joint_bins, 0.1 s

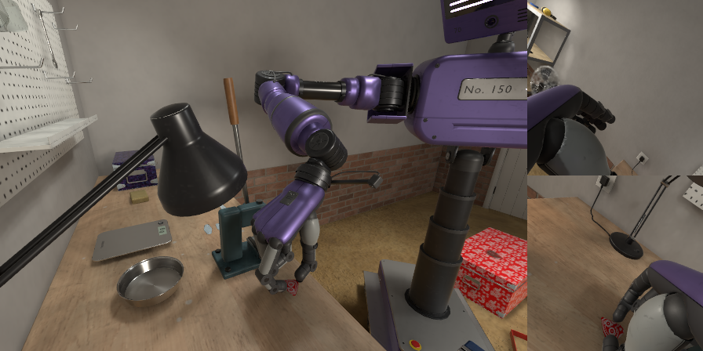R joints 105 69 -122 110 -134 63 -83, 765 -608 37, 7 7 -100, 79 -61 2, 15, tips 29 54 195, 30 111 197, 11 79 110, -18 75 98, -39 73 89. L joints 81 28 -38 120 -130 78 -69, 726 2 660, 24 -90 -35, -97 -23 -8, 168, tips 26 18 216, 37 -182 218, 7 -183 219, -22 -184 213, -49 -181 180. Torso joints 504. Camera 1214 -529 459, -90 -29 -32, -30 95 -1

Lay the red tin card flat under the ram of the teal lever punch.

134 123 124 133 132 145 142 0 128 128 128 128 128 128 128 128 128 128 128 128 128 128 128 129 128 128 128 128 128 128 255 128 128 128 128 128 128 128 128 128 128 128 128 128 128 128 127
